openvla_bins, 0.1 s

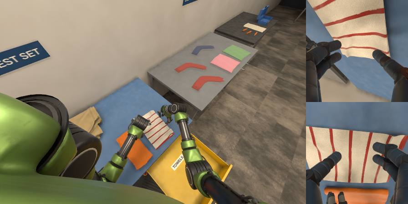R 85 135 914, -9 59 80, 74 58 -35, 53, tips 0 -36 146, 12 34 146, -12 34 147. L -65 171 884, 32 13 94, -90 34 26, 53, tips 0 36 146, 12 -34 147, -12 -34 147. Base. Head 20 55. Camera 1713, 0 -57 -82

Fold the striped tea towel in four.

126 129 130 127 130 131 108 128 128 128 128 128 128 128 128 128 129 130 128 128 131 142 108 128 128 128 128 128 128 128 128 128 128 128 128 128 128
